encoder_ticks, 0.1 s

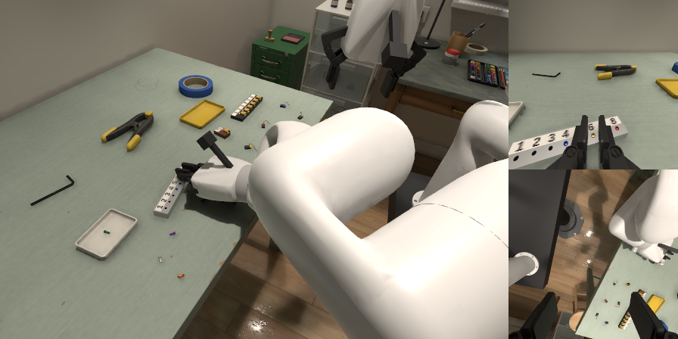R joints 44 -32 -12 124 -4 83 -73, 352 -171 1108, 4 8 -100, 96 29 6, 89. L joints 25 40 19 102 -133 48 141, 650 -78 862, 94 -15 -29, -16 -99 0, 14. Camera 368 387 1362, 20 -72 -67, -94 -34 7
2547,1679,1908,3456,2002,2997,1214,89,2335,2505,2266,3204,532,2599,3652,14

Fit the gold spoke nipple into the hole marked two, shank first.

2547,1679,1908,3456,2002,2997,1214,89,2336,2507,2266,3204,530,2600,3654,14
